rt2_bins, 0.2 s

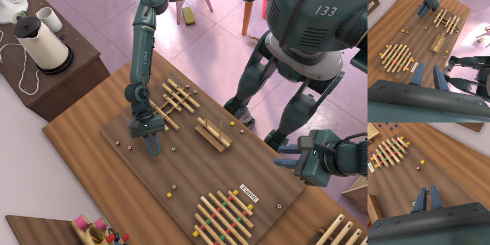R 632 -99 915, 36 60 -72, 86 -51 1, 12. L 431 213 1115, 17 -55 -82, -95 -30 0, 25. Base. Camera 679 217 1721, -21 -36 -91, -72 68 -10

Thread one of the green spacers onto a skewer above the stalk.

0 102 135 153 128 128 128 254 128 128 128 128 128 128 197 128 128 128
